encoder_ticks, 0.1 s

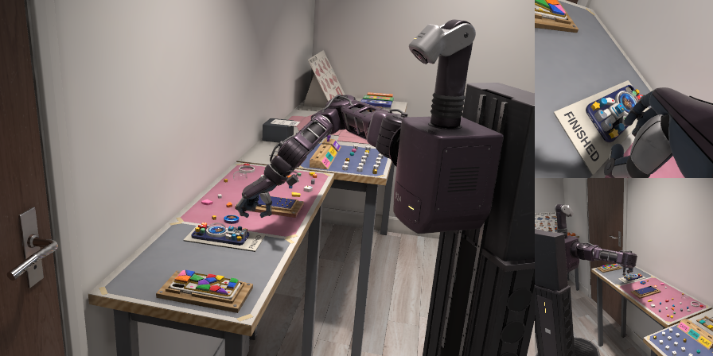R joints 99 90 -118 135 41 -58 69, 389 -314 880, 0 1 -100, 99 -16 0, 17, tips 14 19 91, 14 60 92, 6 36 62, -8 34 55, -18 33 50. Torso joints 624. Base. Camera 703 1043 1500, -23 -91 -34, -97 24 3
3173,3078,707,3579,2515,1386,2835,17,14,19,91,14,60,92,6,36,62,-8,34,55,-18,33,50,624,0,0,2048

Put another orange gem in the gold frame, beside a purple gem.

3217,3187,686,3583,2506,1304,2886,17,14,18,90,14,60,92,6,36,62,-8,34,55,-17,33,50,622,0,0,2048
